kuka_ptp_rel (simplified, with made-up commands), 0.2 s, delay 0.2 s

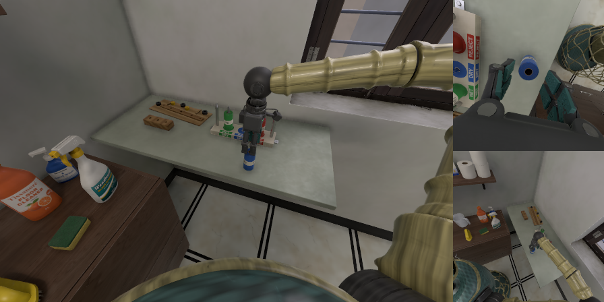R joints 129 54 56 125 -72 -77 5, 593 -225 1026, 1 0 -100, -84 54 -1, 61. Torso joints 611. Base. Head -13 44. Camera 130 -20 1464, 70 -17 -69, -23 -97 0

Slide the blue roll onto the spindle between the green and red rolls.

PTP_REL {A1 -1.61, A2 -0.04, A3 -0.67, A4 0.41, A5 -1.93, A6 1.40, A7 0.65}
